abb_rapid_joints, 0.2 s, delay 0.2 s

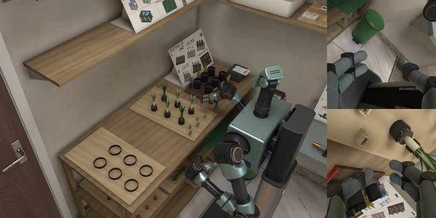R joints -1 18 137 9 -92 -35, 496 -289 101, 69 -7 -72, 53 74 43, 24, tips 0 -21 146, 12 20 147, -12 20 147. L joints -35 6 138 64 -97 55, 207 51 14, -8 -84 -53, -73 -31 60, 44, tips 0 31 145, 12 -30 147, -12 -30 147. Torso joints 609. Base. Camera -242 1081 1409, 46 -58 -67, -78 -62 0
T_ROB_R: MoveAbsJ [-0.9,18.1,137.3,8.6,-92.2,-34.6], vmax, fine, tool0;
T_ROB_R: g_MoveTo 24.2;
T_ROB_R: Set_thumb [0.0,-21.2,145.7];
T_ROB_R: Set_index [11.5,20.0,146.8];
T_ROB_R: Set_middle [-11.5,20.2,146.7];
T_ROB_L: MoveAbsJ [-35.2,6.1,137.7,63.7,-97.0,55.5], vmax, fine, tool0;
T_ROB_L: g_MoveTo 44.2;
T_ROB_L: Set_thumb [0.0,31.4,145.5];
T_ROB_L: Set_index [11.5,-29.9,146.5];
T_ROB_L: Set_middle [-11.5,-29.9,146.5];
Set_torso [609.3];
Set_base [0.0,0.0,0.0];

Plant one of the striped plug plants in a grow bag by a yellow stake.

T_ROB_R: MoveAbsJ [-1.5,13.7,138.3,8.0,-92.2,-54.7], vmax, fine, tool0;
T_ROB_R: g_MoveTo 23.9;
T_ROB_R: Set_thumb [0.0,-20.8,146.2];
T_ROB_R: Set_index [11.5,19.5,146.3];
T_ROB_R: Set_middle [-11.5,19.6,146.5];
T_ROB_L: g_MoveTo 44.6;
T_ROB_L: Set_thumb [0.0,31.1,145.8];
T_ROB_L: Set_index [11.5,-31.0,146.7];
T_ROB_L: Set_middle [-11.5,-31.0,146.7];
Set_base [0.0,0.1,0.0];
